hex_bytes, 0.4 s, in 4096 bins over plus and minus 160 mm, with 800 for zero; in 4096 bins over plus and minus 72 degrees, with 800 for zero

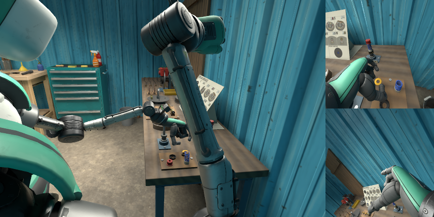R 89 -23 484, -8 17 98, 97 -21 11, 72, tips 15 -12 123, 15 106 124, 6 43 74, -10 40 66, -21 39 59. L 105 406 658, 34 86 -38, -81 7 -59, 27, tips 16 -19 107, 16 -78 113, 6 -43 73, -10 -40 65, -21 -39 58. Camera 475, 1 35 94, 100 -2 0

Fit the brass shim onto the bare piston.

80080080080080080040F8008008008008008008008008008008008008008008007697938AB71B74E957BDE8017E87F77FE8177F28007FB7E28017FE7DB7FF8007E7
